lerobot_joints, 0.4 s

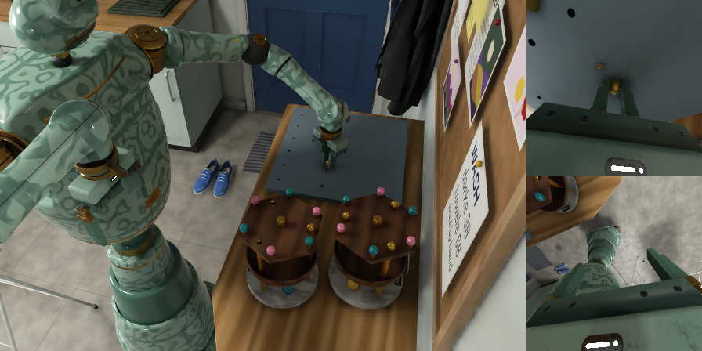R joints 117 54 -82 135 -102 123 -139, 273 -200 419, 0 0 -100, 0 -100 0, 110. L joints 71 52 -103 60 112 -68 86, 479 460 31, 0 0 -100, 85 -53 0, 19. Torso joints 473. Base. Camera 744 -541 1016, -32 63 -71, 91 41 -5
{"right_j1.pos": 117.3, "right_j2.pos": 54.2, "right_j3.pos": -81.6, "right_j4.pos": 134.5, "right_j5.pos": -101.9, "right_j6.pos": 123.5, "right_j7.pos": -138.9, "right_grip.pos": 100, "left_j1.pos": 71.4, "left_j2.pos": 51.9, "left_j3.pos": -103.3, "left_j4.pos": 60.5, "left_j5.pos": 111.7, "left_j6.pos": -68.1, "left_j7.pos": 86.2, "left_grip.pos": 17, "t1.pos": 473.2, "forward.pos": 0.0, "left.pos": 0.0, "turn_left.pos": 0.0}

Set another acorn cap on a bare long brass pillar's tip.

{"right_j1.pos": 117.3, "right_j2.pos": 54.3, "right_j3.pos": -81.6, "right_j4.pos": 134.5, "right_j5.pos": -101.9, "right_j6.pos": 123.5, "right_j7.pos": -139.0, "right_grip.pos": 100, "left_j1.pos": 73.4, "left_j2.pos": 53.3, "left_j3.pos": -103.3, "left_j4.pos": 64.1, "left_j5.pos": 111.2, "left_j6.pos": -70.2, "left_j7.pos": 86.7, "left_grip.pos": 0, "t1.pos": 473.3, "forward.pos": 0.0, "left.pos": -0.2, "turn_left.pos": 0.0}
